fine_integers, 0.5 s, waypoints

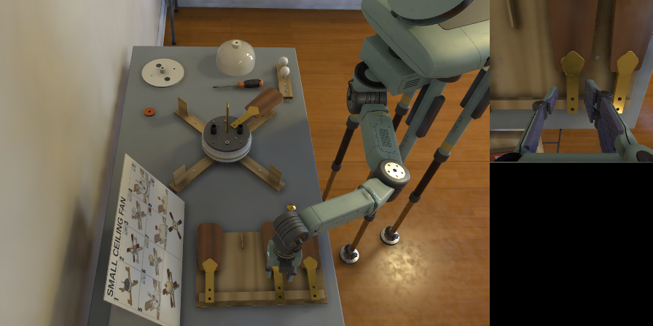R 723 400 849, 0 1 -100, -94 35 0, 45. Base. Camera 1072 823 2042, -27 -54 -79, -92 39 5
72298,39962,84894,-17872,25777,58,4527,0,0,0

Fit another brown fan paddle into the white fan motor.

72202,39937,81747,-17989,25691,44,4531,-4,4,0
